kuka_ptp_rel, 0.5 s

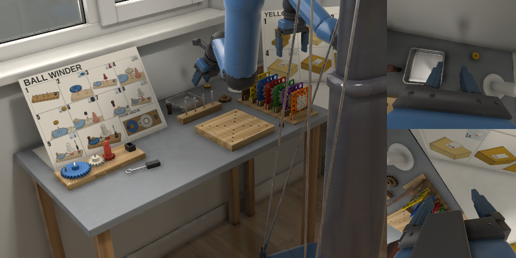R joints -5 22 93 0 -115 5, 550 -177 164, 0 0 -100, 0 -100 0, 94. L joints -12 12 84 -20 -63 -146, 634 163 86, 59 18 -79, 30 -95 1, 43. Torso joints 697. Base. Camera -1037 717 776, 85 -26 -45, -33 -94 -7

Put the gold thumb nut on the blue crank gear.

R: PTP_REL {A1 -0.04, A2 -0.05, A3 0.14, A4 -0.02, A5 -0.06, A6 0.03}
L: PTP_REL {A1 -2.88, A2 12.12, A3 -23.42, A4 -0.38, A5 13.42, A6 -1.45}
